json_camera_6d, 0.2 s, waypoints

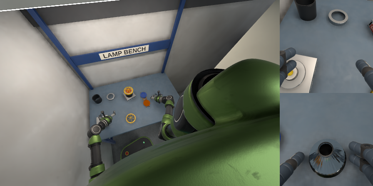R 179 35 1069, -13 -21 97, 98 -16 9, 75, tips 0 -46 145, 12 46 146, -12 46 146. L -292 193 846, -25 -19 95, 93 -31 18, 101, tips 0 60 146, 12 -59 147, -12 -59 147. Base. Camera 953, 0 -53 -85
{"right": {"position": [0.179, 0.035, 1.069], "rotation": [-0.135, -0.965, -0.224, 0.983, -0.159, 0.093], "gripper": 0.075, "thumb": [0.000, -0.046, 0.145], "index": [0.012, 0.046, 0.146], "middle": [-0.012, 0.046, 0.146]}, "left": {"position": [-0.292, 0.193, 0.846], "rotation": [-0.255, -0.933, -0.254, 0.934, -0.305, 0.184], "gripper": 0.101, "thumb": [0.000, 0.060, 0.146], "index": [0.012, -0.059, 0.147], "middle": [-0.012, -0.059, 0.147]}, "base": [0.000, 0.000, 0.000]}

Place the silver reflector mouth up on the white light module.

{"right": {"position": [0.179, 0.035, 1.068], "rotation": [-0.144, -0.964, -0.221, 0.980, -0.170, 0.101], "gripper": 0.067, "thumb": [0.000, -0.042, 0.145], "index": [0.012, 0.041, 0.146], "middle": [-0.012, 0.041, 0.146]}, "left": {"position": [-0.282, 0.186, 0.845], "rotation": [-0.351, -0.895, -0.274, 0.924, -0.379, 0.056], "gripper": 0.101, "thumb": [0.000, 0.060, 0.146], "index": [0.012, -0.059, 0.147], "middle": [-0.012, -0.059, 0.147]}, "base": [0.000, 0.000, 0.000]}
